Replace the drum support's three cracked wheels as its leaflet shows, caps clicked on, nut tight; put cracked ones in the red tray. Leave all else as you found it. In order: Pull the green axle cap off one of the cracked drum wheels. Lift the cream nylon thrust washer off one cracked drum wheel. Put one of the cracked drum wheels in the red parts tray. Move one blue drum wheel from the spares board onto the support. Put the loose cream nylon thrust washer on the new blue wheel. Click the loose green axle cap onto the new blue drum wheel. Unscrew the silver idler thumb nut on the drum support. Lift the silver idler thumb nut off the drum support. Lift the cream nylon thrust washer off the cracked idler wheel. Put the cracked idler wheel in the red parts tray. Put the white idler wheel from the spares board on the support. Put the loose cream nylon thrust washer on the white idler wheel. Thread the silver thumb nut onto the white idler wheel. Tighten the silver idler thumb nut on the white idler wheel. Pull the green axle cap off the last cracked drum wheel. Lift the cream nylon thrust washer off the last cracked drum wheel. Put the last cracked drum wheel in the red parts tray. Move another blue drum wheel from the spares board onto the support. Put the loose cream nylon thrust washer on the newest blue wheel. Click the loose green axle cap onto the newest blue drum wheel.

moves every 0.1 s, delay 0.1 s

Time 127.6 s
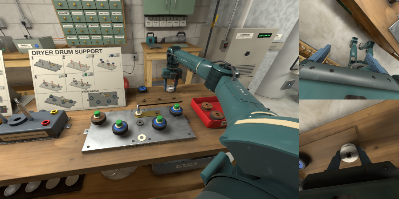C535 R533587416500600500600500505050e560539347 L405520248500600500580500560110e401487177 E463534

R499467499
R497466497
R493469492
R487475483
R481483474
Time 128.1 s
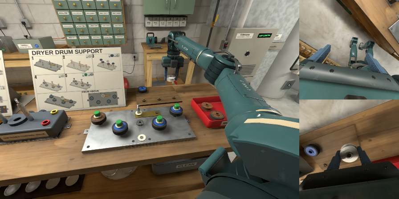C535 R532570414500600500600500505050e559532347 L405520248500600500580500560110e401487177 E463534

R476489467500498500500
R473493463500497500500
R471497461499498500500
R470500461499498500500
R470501460499498501500
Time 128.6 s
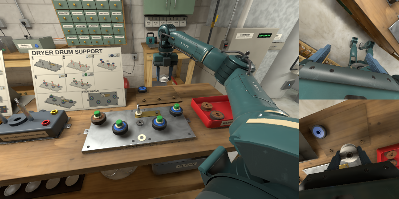C535 R518564397500600501600499508050e567532345 L405520248500600500580500560110e401487177 E463534

R470501460499498501500
R470500460499498500500
R470500461499498500500e493498502
R471501463e492497502
R474501466499498500500
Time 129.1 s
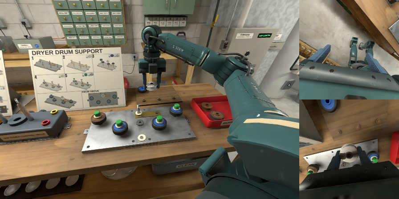C535 R502564375500600501599500512050e566533345 L405520248500600500580500560110e401487177 E463534

R478500470
R481500475
R485502480499499501500
R489503486
R494505492500499500500
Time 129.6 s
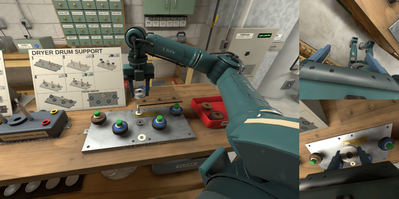C535 R490564360500600500599500514050e560532346 L405520248500600500580500560110e401487177 E463534

R497505496
R499503499500500500500
hold
hold
hold
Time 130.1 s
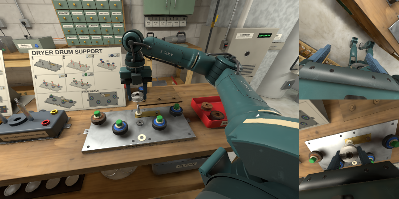C535 R489566358500600500599500515050e559533347 L405520248500600500580500560110e401487177 E463534

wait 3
R500506499
R500512499
R501517500
R500519500
R500521500
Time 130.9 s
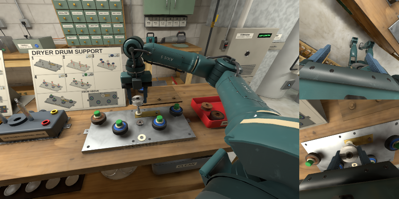C535 R489572358500600500599500515050e560535347 L405520248500600500580500560110e401487177 E463534

R500521500
R500519500
R500517500
R500513500
R500509500
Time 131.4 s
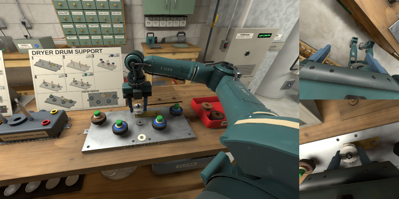C535 R489582358500600500599500515050e561539347 L405520248500600500580500560110e401487177 E463534

hold
R500501500
hold
hold
R500500500500500500512
hold
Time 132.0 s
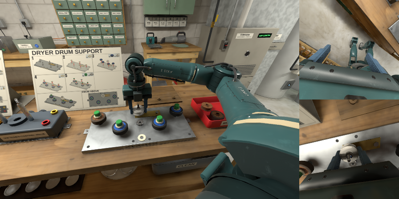C535 R489584358500600500599500515051e562540346 L405520248500600500580500560110e401487177 E463534

hold
hold
R500495500
R500486500
R500476500
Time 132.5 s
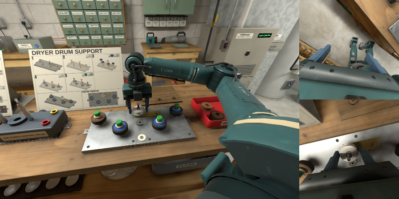C535 R489582358500600500599500515062e562540346 L405520248500600500580500560110e401487177 E463534

R500469500e497484500
R501472490e500485499
R504483474
R507493461
R507497455
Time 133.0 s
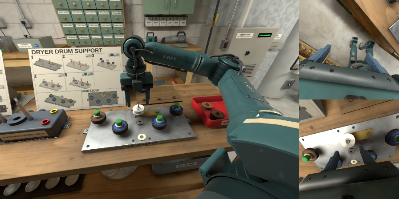C535 R490569350500600500599500515062e562533346 L405519248500600500580500560110e402486177 E463534

R507501455
R506505460
R505509469
R503513477
R502514485
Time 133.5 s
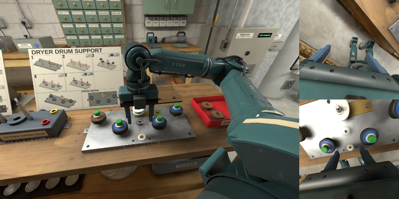C535 R493572329500600501599500515062e564533346 L405519248500600500580500560110e402486177 E463534

R501511492
R501508497
hold
hold
hold
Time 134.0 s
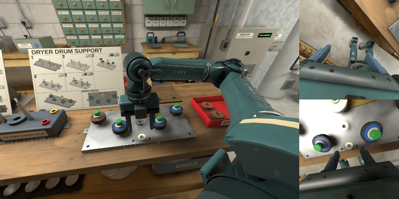C535 R493576326500600500599500515062e564535346 L405519248500600500580500560110e402486177 E463534

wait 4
R500505501500500500482
R501511501
R501516500
R500518499
R500517499
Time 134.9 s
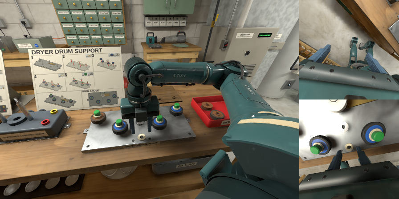C535 R493580326500600500599500515044e565537346 L405519248500600500580500560110e401486177 E463534

R500515500
R500511500
R500507500
hold
R500501500
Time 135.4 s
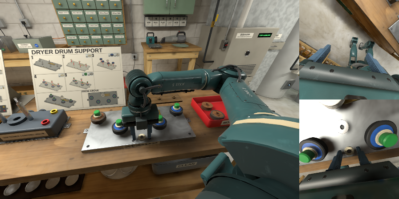C535 R493587326500600500599500515044e565540346 L405519248500600500580500560110e402486177 E463534

hold
hold
R500500500499500500460
R500500500499500500460
R500500500500500500461
hold
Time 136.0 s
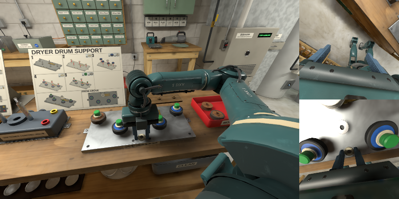C535 R493588326500600499599500515029e565540345 L405519248500600500580500560110e402486177 E463534

R500499500
R500492500
R500483501e500489500
R500475501
R500471501
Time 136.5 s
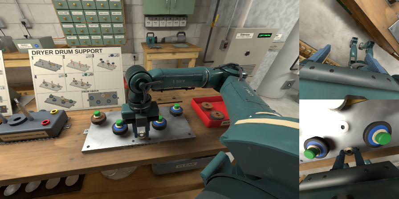C535 R493583326500600500599500515029e565539346 L405520248500600500580500560110e401487177 E463534

R499470505
R498470513
R496477523
R495485532
R494492538
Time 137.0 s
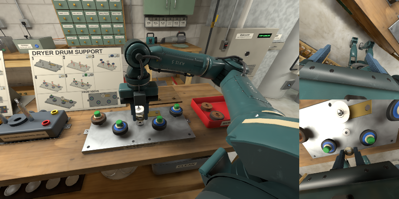C535 R492569334500600499599500515029e564534346 L404520248500600500580500560110e401487177 E463534

R494497539
R494500536
R495501531
R496502525
R498503520
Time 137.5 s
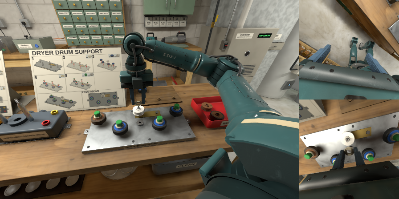C535 R489567353500600499599500515029e561534346 L405520248500600500580500560110e401487177 E463534

R499505513
R499506506
R499504502
hold
hold
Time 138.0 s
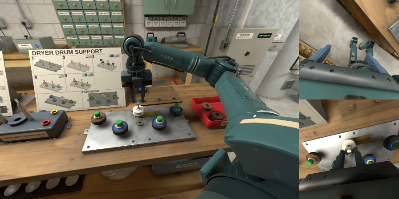C535 R489570358500600500599500515029e560535347 L405520248500600500580500560110e401487177 E463534

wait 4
R500506500
R499512500e503500499
R499516500e504501499
R500515500e502505500
R501513500
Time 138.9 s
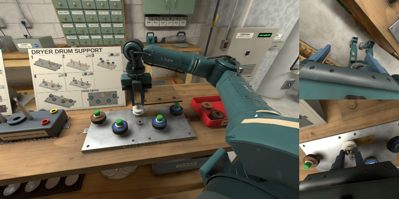C535 R489574358500600500599500515029e560534346 L405519248500600500580500560110e402487177 E463534

R500510500
hold
R500502500
hold
hold
R500501500500500500515
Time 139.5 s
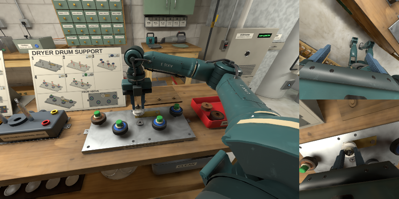C535 R489578358500600500599500515029e561537347 L404520248500600500580500560110e401487177 E463534

hold
hold
hold
R500495500
R500487500
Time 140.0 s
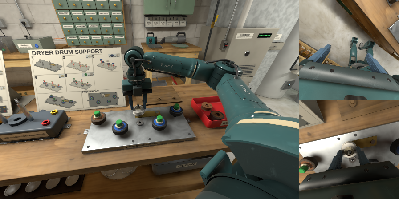C535 R489578358500600500599500515044e561537347 L404520248500600500580500560110e401487177 E463534

R501481495
R502481486
R504488478
R505497472
R504507474
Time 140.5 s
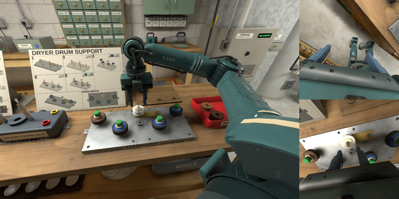C535 R490570352500600500599500515044e562534346 L404520248500600500580500560110e401487177 E463534

R503513482
R502515491
R501512496
R500508499
hold
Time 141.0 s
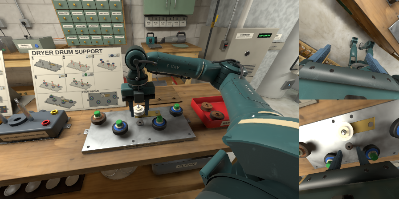C535 R491576344500600500599500515044e564537346 L405520248500600500580500560110e401487177 E463534

hold
hold
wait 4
R500507499
R500515498
R500519499
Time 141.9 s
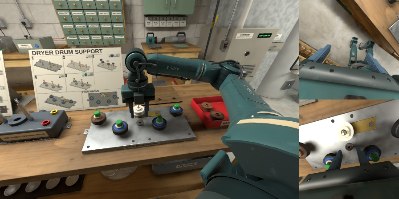C535 R491578344500600500599500515044e564537346 L405520248500600500580500560110e401487177 E463534

R500520500
R500516500
R500511500
R500506500
hold
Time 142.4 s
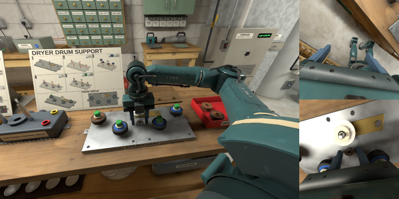C535 R491587343500600500599500515044e565541346 L405520248500600500580500560110e401487177 E463534

hold
hold
R500499500500500500460
R500499500500500500460
R500500500500500500460
hold
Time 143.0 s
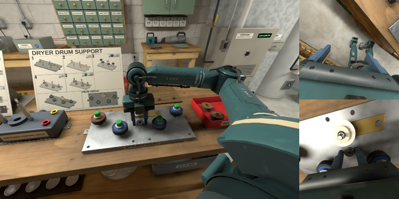C535 R491587343500600500599500515032e565541346 L405520248500600500580500560110e401487177 E463534

hold
hold
R500496500
R500487500
R500478500
R500471500e499485500
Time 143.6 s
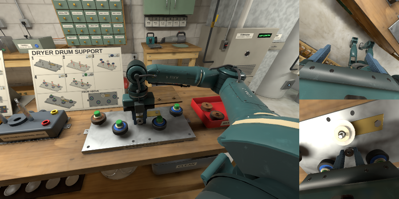C535 R491585343500600500599500515028e565540346 L405520248500600500580500560110e401487177 E463534

R500468502e498483500
R499467506500498500500e494489501
R498474509500492500500e494491501
R498485510500483500500
R498492511501476500500
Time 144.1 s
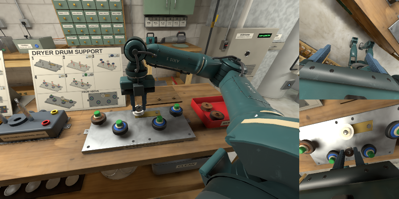C535 R490569345500600500598500520028e563534346 L405520248500600500580500560110e401487177 E463534

R498495513501473500500
R498498514500474500500
R498500515500474500500
R498501514500474500500
R498501512500475500500
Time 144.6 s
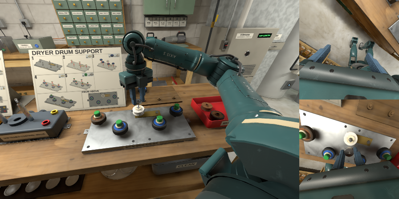C535 R489566353500600500577500564028e560534346 L404520248500600500580500560110e401487177 E463534

R498503510501481500500
R498505507501491500500
R499505504
hold
hold
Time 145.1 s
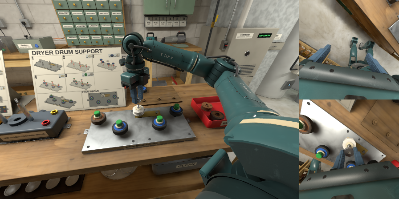C535 R489568357500600501557499582028e559535347 L405520248500600500580500560110e401487177 E463534

hold
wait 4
R500505501
R500510501499499501500
R500513500
R500513500500500500500
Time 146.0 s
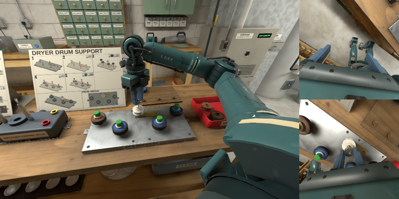C535 R489570358500600500557500582028e560536347 L405520248500600500580500560110e401487177 E463534

R500511500
R500508500
R501505500
hold
hold
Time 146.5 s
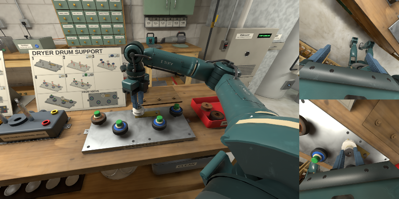C535 R489574358499600501556500583028e560538347 L405520248500600500580500560110e401487177 E463534

R501504500499523500500
R501504500499546499500e500499500
R501503500499554499500e500498500
R501503500500555499500
R501502500500555499500
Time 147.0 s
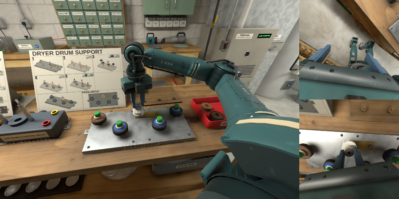C535 R489575358500600500595500532028e561538347 L405521248500600500580500560110e401487177 E463534

R501502500499555499500
R501501500499555499500e502496499
R501501500500555499500
R501501500500555499500
R501501500499555499500
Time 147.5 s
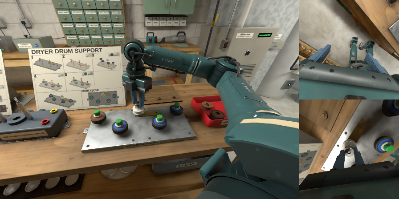C535 R489573358500600500576501435028e561535346 L405519248500600500580500560110e402486177 E463534

R501501500499555499500
R501501500499555499500
R501501500499554499500
R501501500499554499500e500496500
R501501500499554499500
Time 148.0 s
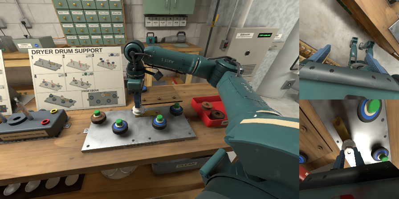C535 R489574358500600500482500402028e561535346 L405519248500600500580500560110e402487177 E463534

R501501500499555499500
R501501500499555499500
R501501500499554499500
R501501501500554499500
R501501501500555499500e502495499
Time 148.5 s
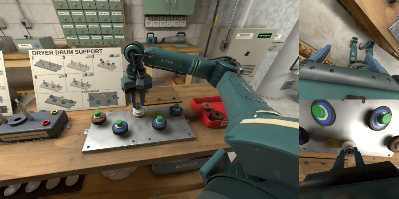C535 R489575357500600499406499465028e561535346 L404520248500600500580500560110e401487177 E463534

R501501501500555499500
R501501501500554499500
R501501501500554499500
R501501501499555499500
R501501501499555499500
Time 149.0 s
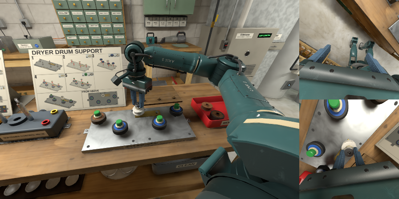C535 R489574358499600500422499563028e562533346 L405520248500600500580500560110e401487177 E463534

R501501501499551498500
R501501501499532498500
hold
hold
hold
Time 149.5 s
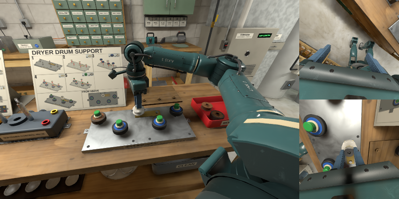C535 R489574358499600500471500596028e561533346 L405520248500600500580500560110e401487177 E463534

R500500500500500500500
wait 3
R500500500500500500510
hold
hold
R500500500
R500500500500491500500
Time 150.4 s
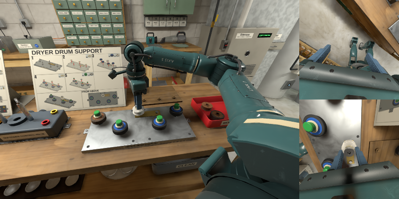C535 R488574358499600500471500596038e561533346 L405520248500600500580500560110e401487177 E463534

R501500500499471500500
R501500500499455500500
R501500500500449500500
R501500500500448501500
R500500500500449501500
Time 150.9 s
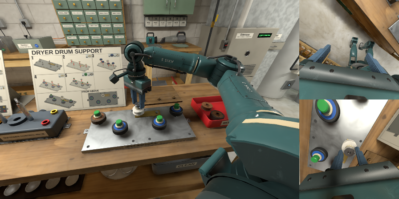C535 R489574358500600499423500564038e561534346 L405520248500600500580500560110e401487177 E463534

R500500500500449500500e500499500
R500500500500448500500
R500500500500448501500
R500500500500448501500
R500500500500448501500
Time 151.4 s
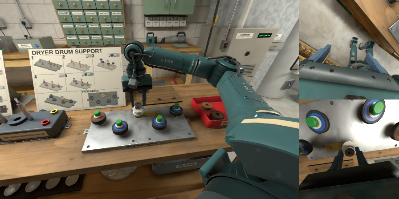C535 R489574358500600499404500471038e561535346 L405520248500600500580500560110e401487177 E463534

R500500500500448501500
R500500500500448500500e499499500
R500500500500448500500
R500500500500448500500
R500500501500449501500
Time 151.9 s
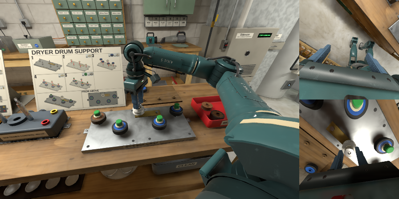C535 R489574357501600500472500404038e561535347 L404519248500600500580500560110e401487177 E463534

R500500500499449501500
R500500500499448500500
R500500500500448500500e500499500
R500500500500448501500
R500500500500448501500
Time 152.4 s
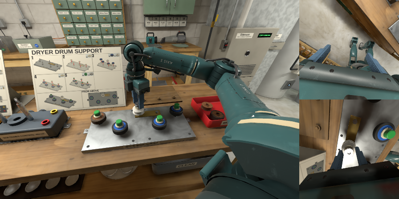C535 R489574358501600500565499424038e560536347 L405520248500600500580500560110e402487177 E463534

R500501500500448500500
R500500500500449500500
R500500500500449501500
R500500500499448501500e500499500
R500500500500448500500
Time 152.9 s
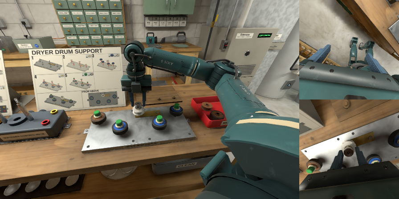C535 R489574358500600501599500512038e561538347 L405520248500600500580500560110e401487177 E463534

R500500500500448500500
R500500500500448500500
R500500500500457501500
R500500500500477500500
hold
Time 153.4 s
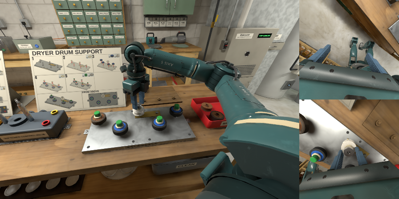C535 R489575358500600500549500587038e561539347 L404520248500600500580500560110e401487177 E463534

R500500500500499500500
R500500500
hold
R500500500500501500463
hold
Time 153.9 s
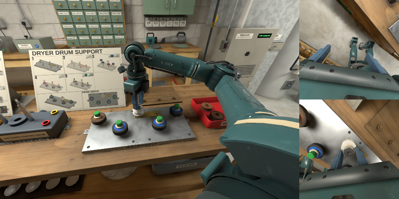C535 R489575358500600500543500590038e561539347 L404520248500600500580500560110e401487177 E463534

hold
R500500501500500500500
hold
hold
R500500501500508500500
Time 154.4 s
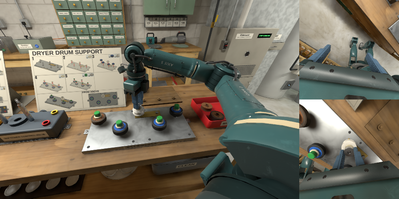C535 R489575358500600500544500590028e560539347 L405520248500600500580500560110e401487177 E463534

R500500501500528500500
R500501501500545499500e500496500 Le500501500
R500501501500552499500
R500501502500553499500
R501501502500553499500
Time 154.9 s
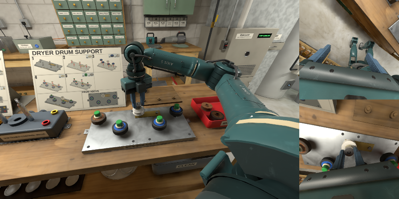C535 R489575357500600500590500543028e560537347 L404520248500600500580500560110e401487177 E463534

R501501502501553499500
R501501502501553499500
R501501502501552499500
R501501502500552498500e499496500
R502501502500553498500
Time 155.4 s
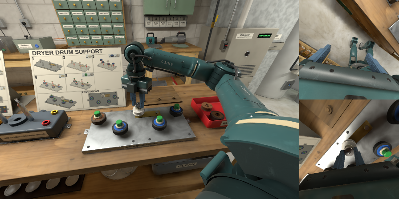C535 R488575357499600500586501449028e561538347 L405520248500600500580500560110e401487177 E463534

R502501502500553498500
R502501501500553498500
R502500501500553498500
R502500501500553498500
R502500501500553498500e500497500
